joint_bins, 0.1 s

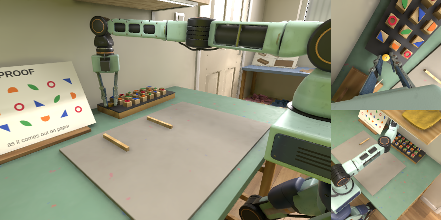R joints 9 86 91 43 -88 94 -108, 697 148 58, 0 0 -100, -60 -80 0, 25. Torso joints 311. Base. Camera 23 547 301, 63 -69 -36, -74 -67 0

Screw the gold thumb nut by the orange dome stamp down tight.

128 128 129 128 127 129 145 25 126 128 128 128
